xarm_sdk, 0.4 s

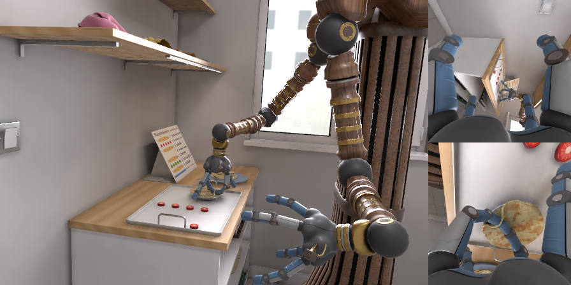R 502 -90 38, 5 -3 -100, 87 -48 5, 0, tips 0 -11 165, 138 0 165, 0 9 166, -138 0 165. L 239 561 143, 92 -31 -25, 39 62 67, 195, tips 0 110 179, 110 0 179, 0 -110 179, -110 0 179. Base. Camera 213 1417 512, 20 -97 -16, -98 -21 5
right.set_servo_cartesian([502.1, -90.3, 37.7, 176.8, -0.1, 61.0])
right.set_gripper_position(0)
right.move_thumb(0.0, -10.6, 165.4)
right.move_index(137.8, -0.1, 164.6)
right.move_middle(0.0, 8.6, 165.9)
right.move_ring(-137.8, 0.0, 164.6)
left.set_servo_cartesian([239.0, 560.9, 142.6, 110.5, 43.9, 86.1])
left.set_gripper_position(850)
left.move_thumb(0.0, 109.7, 178.9)
left.move_index(109.7, 0.0, 178.9)
left.move_middle(-0.4, -110.0, 178.8)
left.move_ring(-109.8, 0.0, 178.8)
base.move(0.0, 0.0, 0.0)

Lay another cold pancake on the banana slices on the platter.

right.set_servo_cartesian([502.6, -90.3, 49.8, 176.4, 0.2, 61.0])
right.move_thumb(0.0, -4.8, 161.3)
right.move_index(134.9, -0.1, 166.7)
right.move_middle(0.0, -0.4, 160.6)
right.move_ring(-135.0, 0.0, 166.7)
left.set_servo_cartesian([239.1, 561.1, 142.5, 110.4, 43.9, 86.0])
left.move_middle(0.0, -109.8, 178.8)
base.move(0.1, 0.0, 0.0)
